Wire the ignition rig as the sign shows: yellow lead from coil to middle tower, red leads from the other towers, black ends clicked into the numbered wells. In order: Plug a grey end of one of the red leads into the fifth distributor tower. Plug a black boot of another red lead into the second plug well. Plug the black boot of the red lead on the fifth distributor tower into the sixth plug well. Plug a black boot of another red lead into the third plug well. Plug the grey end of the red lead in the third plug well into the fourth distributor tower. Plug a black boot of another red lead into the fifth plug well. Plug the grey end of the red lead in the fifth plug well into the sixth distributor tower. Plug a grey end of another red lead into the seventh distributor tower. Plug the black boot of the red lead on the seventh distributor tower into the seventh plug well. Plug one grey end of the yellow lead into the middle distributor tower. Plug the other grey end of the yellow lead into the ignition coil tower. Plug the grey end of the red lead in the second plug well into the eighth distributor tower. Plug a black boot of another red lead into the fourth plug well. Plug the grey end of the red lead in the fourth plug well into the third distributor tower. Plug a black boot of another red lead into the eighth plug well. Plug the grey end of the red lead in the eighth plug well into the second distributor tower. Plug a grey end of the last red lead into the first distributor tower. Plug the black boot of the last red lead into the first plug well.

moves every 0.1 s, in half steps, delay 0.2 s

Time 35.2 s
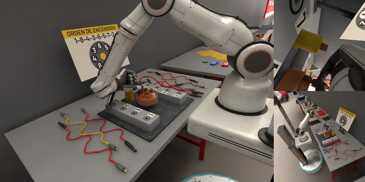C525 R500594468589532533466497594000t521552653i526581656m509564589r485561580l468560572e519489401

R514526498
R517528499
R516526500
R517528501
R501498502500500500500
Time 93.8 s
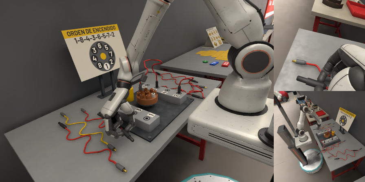C525 R479607381527595486417515446001t524550654i526580656m509564589r486560580l469559572e548461396

R491458492526504491500
R492462494525504492500
R493462495528504492500
R493460495529504494500
R495458497532504494500
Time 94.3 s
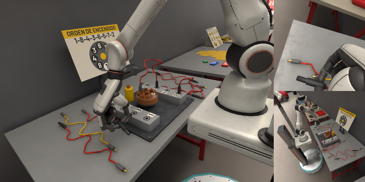C525 R476596380534594509417534457001t524550654i526580656m509564589r485561580l469559572e557456387

R496454501536504496500
R499454508540504498500
R504458520543506501500
R512464532545506506500
R518476543546508511500
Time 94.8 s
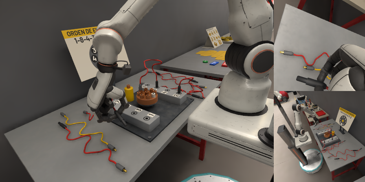C525 R475584384537585538415547476001t524550654i526580656m509564589r485561580l469559572e563453381

R523488549544510515500
R524496550544512518500
R526500552542512522500
R525504555542514525500
R525506557542516528500
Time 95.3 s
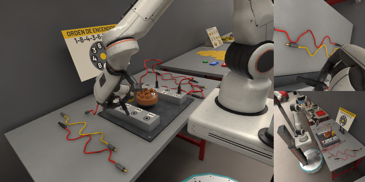C525 R480580398530570565407536503000t524550654i526580656m509564589r485561580l469559572e568452378

R525508560542518528500
R526512565542520528500
R526518570542522525500
R524530571540522519500
R521546556528514511500t505527485
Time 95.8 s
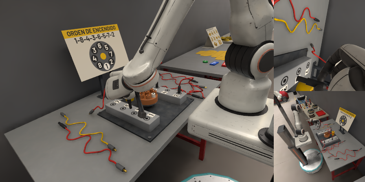C525 R486582417528549582405502531000t524550654i526580656m509564589r485561580l469559572e556456373

R517556538517506504500
R514548525
R509532513503502497500
R507514505
Ri505474483
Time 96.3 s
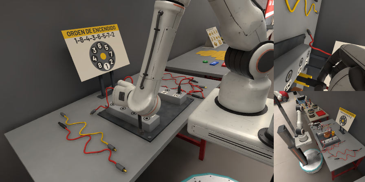C525 R488593425531542586407496535001t524550654i526580656m509564589r485561580l469559572e539467370

Rt505523488i504478486m500501499r500501498l500501499
Rt504519491i503482489m500501497r500501497l500501498
Rt504514494i503485492m500501497l500501498
Rt503512495i501487493m500500499r500501499
Rm500500501r500501501l501500501
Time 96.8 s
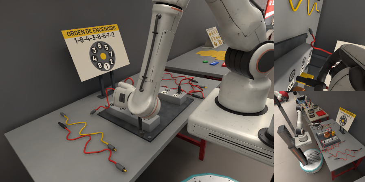C525 R488593425531542586407496535002t525550654i530580657m509565586r485561577l468560570e539467370

hold
Rm500499502r500500501l501499502
hold
hold
hold
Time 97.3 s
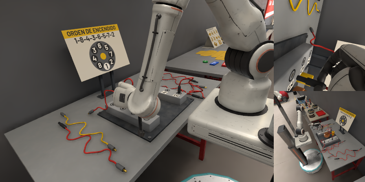C525 R488593425531542586407496535002t525549654i526580657m509564588r486562579l468560572e539467370

R501506502505500503500
R501514502510500505500
R502516499508498504500t503514493i502486492m500500501
R503512500t503513494i502488493
R501508502
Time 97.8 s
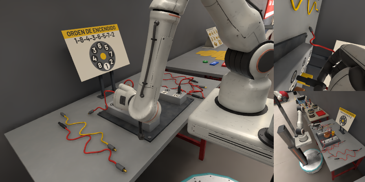C525 R488596425529538588406492535002t526549654i526580657m509564589r486562579l468560572e535471368

R501508502
R503506500
R503504500t503516493i503485491
Rt503518492i503482490
Rt504521490i504479488
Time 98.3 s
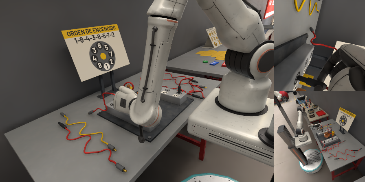C525 R488597425529538588407492535002t525550654i526581656m509564589r486562579l468560572e533472368

Rt505524488i505477486
Rt505526486i505475484
R503500503t505527485i506474483
R503494503
R504490502
R503486500t504525487i505476485
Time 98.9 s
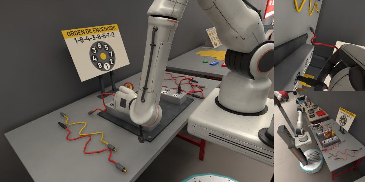C525 R488597425529538588406492535001t525550653i526580656m509564589r486562579l468560572e534472368

Rt504521490i505479488m500501498r499501499l500501499
R501496502t503517492i503483490m500501497r499501497l500501498
Rt503513494i503487493
Rt502512495i502488494m500500499r500500499l501500500
R503498500m500500501r500500501l501499501
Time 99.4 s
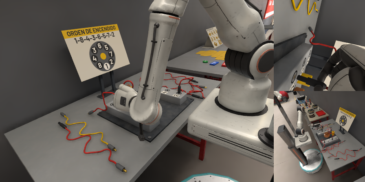C525 R488595425529538588406492534002t525550654i526580656m509565587r485562577l468561570e535470368

R503498500497502497500
R502500499492502494500
R500502497490500495500t503514494i503486492m500499502r500500501l501500501
R502506499
R501508502t503517492i504483490
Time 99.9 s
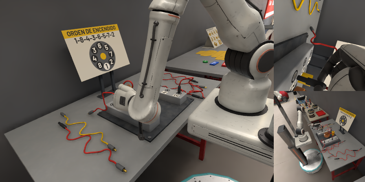C525 R488595425531540586407497535002t525550654i526581657m509565587r485562578l468560571e537469369

R501510502t502512495i502487493
hold
R503506500t503514494i498485492
Rt505517492i503483490
Rt506520491i504481489
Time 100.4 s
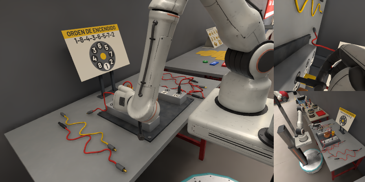C525 R488597424531541586407497535002t524549654i526580656m509564589r486562579l468560572e536470369

Rt506523488i503477486
Rt505525487i501475484
Rt507527485i505474483
Rt507528485
hold
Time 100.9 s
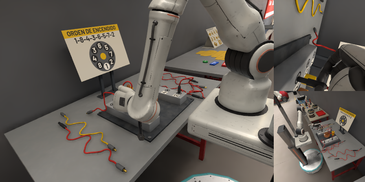C525 R488597424531541586406498535001t523550654i527580656m509564589r486562579l468560572e536470369

Ri506475484
R501500502
R501494502
R501490502
R503486500t507526486i505476485
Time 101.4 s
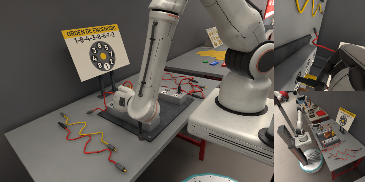C525 R488597424531541586406498535000t523550654i526580656m509564589r486562579l468560572e536469369

R503488500t506522489i504480488m500501498r500501498l500500499
Rt505518491i503484491m500501497r500501497l500501498
Rt505514494i502487494
Rt504513495i502489495m500500499r499500500l501500500
Rm500500501l501499502
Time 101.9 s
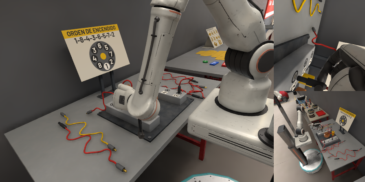C525 R488595424531541586406497535002t525550654i526580656m509565587r486562577l468561570e537468370

hold
Ri502487493m500499502r500499501
hold
hold
hold
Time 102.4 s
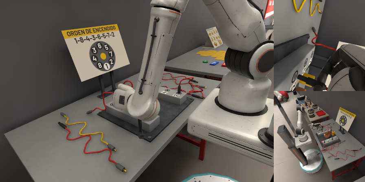C525 R488595424531541586406497535002t526550654i526580657m509564588r485561579l468560571e537468370

R501498502498500494500
R501500502494500490500
R500504500t502514494i503486492
R500506500499500498500t503517492i504483490m500500501
R503510500
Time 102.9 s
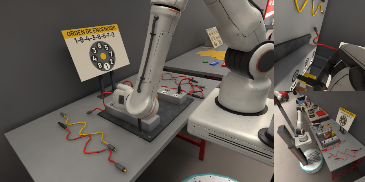C525 R488595424533542585406503535002t526550654i526580657m509564588r485561579l468560571e538468371

R503510500t502512495i500487492m500501500
Rt503514494i497485491
Rt504517492i498483489
Rt506520490i502481489m500499500
Rt506523488i502478486
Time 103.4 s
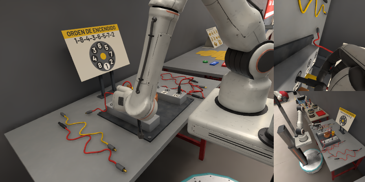C525 R488597424533542585407503535002t524550654i528580656m509565589r485561579l468560571e537469370

Rt507525486i503476484
Rt507528484i503474483
hold
R501500502i505475484
hold
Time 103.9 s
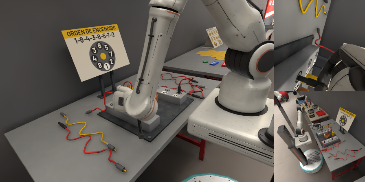C525 R488597424533542585406503535000t524550654i527580656m509564589r485561579l468560571e537469370

hold
R501498502
R501492502
R503486500
R503486500t505524488i504478487m500501499
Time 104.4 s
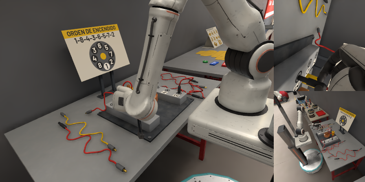C525 R488597424533542585406503535000t525550654i526580656m509564589r485561579l468560571e537468370

R501490502t505520490i503482489m500501497r500502498l500501499
R501496502t505515493i503485492l500501498
Rt504512495i501488494m500500499l501500499
Ri499487493m500500501r500499500l501499501
hold
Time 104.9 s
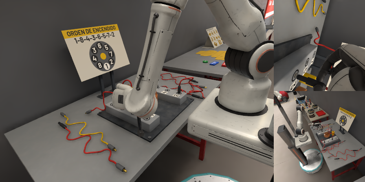C525 R488595424533542585406503535001t527550654i529580657m509565586r486563577l468561570e539467371

hold
Ri502488493m500499502r500500501l501500501
hold
hold
hold
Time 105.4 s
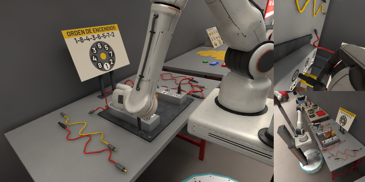C525 R488595424533542585406503535001t527550654i526580657m509564588r486562579l468560571e539467371

hold
R502500499505500496500
R500502497509500492500
R500506497508500494500
R503508500
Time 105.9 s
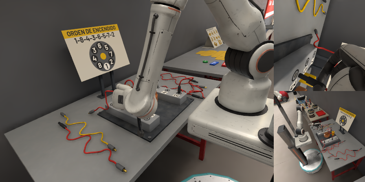C525 R488595424535538586407505535001t527550654i526580657m509564589r486562579l468560572e537469370

R503508503
R501508502
R503506500t501512495
Rt502514494i503486492
Rt502517493i503483490
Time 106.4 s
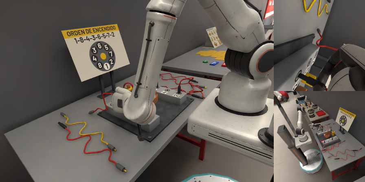C525 R488597424535536587407505535001t527550654i526580657m509564589r486562579l468560572e534471369

Rt502519491i504481488
Rt503522489i505478486
Rt504525487i506476484
R503498503t504527485i506473481
R503492503
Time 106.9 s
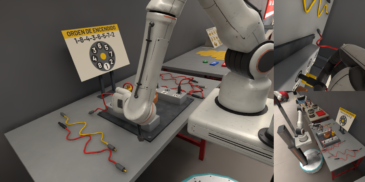C525 R488597424535536586407505535001t526550654i526580657m509564589r486562579l468560572e534471369

R504488502
R503488500t503523488i505477485m500501499
R502490499t503519491i504481488m500501497r499501497l500501498
Rt502515493i503485491m500501497
Rt502512495i503488493m500500499r500501498l500500499
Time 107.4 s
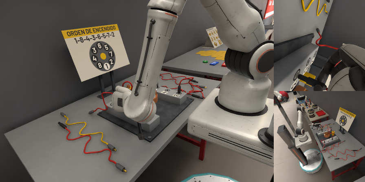C525 R488595424535536586407506535001t526550654i526580657m509564588r486562579l468560572e536469369

Rm500500501r500500501l501499501
hold
hold
Ri501487492m500499502r500499501l501500501
hold
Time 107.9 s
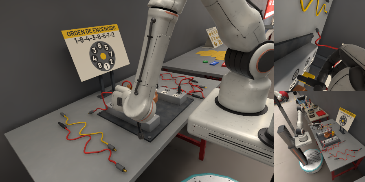C525 R488595424535536586407506535002t526550654i527580657m509565587r486562578l468560571e536469369

hold
hold
R503500503497500505500
R502502506492500509500
R504504505495500507500
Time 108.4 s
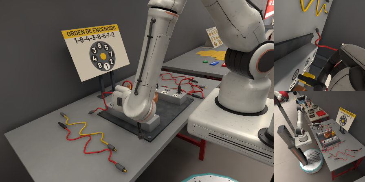C525 R488595424534537586407505535001t526550654i526580657m509564589r486561579l468560571e537469369

R503506500
R502508499t501512495
R500510500
R501506502
hold
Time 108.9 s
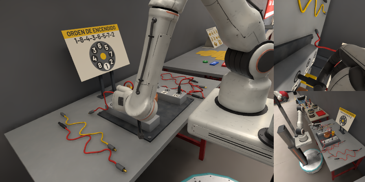C525 R488597424533540585406503535001t526550654i526580657m509564589r486561579l468560571e536470370

hold
hold
hold
hold
R503504500
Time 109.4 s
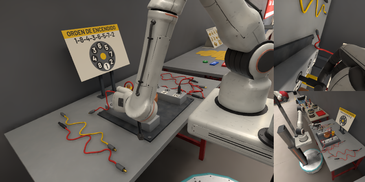C525 R488597424533540585406503535001t525550654i526580657m509564589r486561579l468560571e536470370

R503508500
R503510500
R503510500
R503510500
R501512502t503515494i503484491
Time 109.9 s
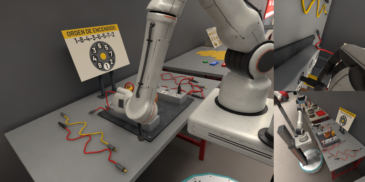C525 R488599424533540585406503535001t525550654i526580657m509564589r486561579l468560571e534471369

R501512502t504518492i504482489
R501512502t504520490i505479487
R504512502t504523488i505477485
R505516503t506526487i506475483
R507518505t506527486i506473482
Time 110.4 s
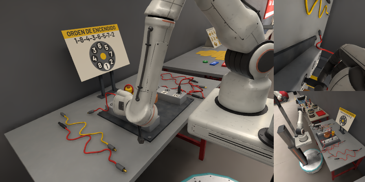C525 R488602424533540585406502535000t524550654i526580656m509564589r486561579l468560571e532473369

R505518506t505527485
R505516506
R506516508
R506520508
R508524509
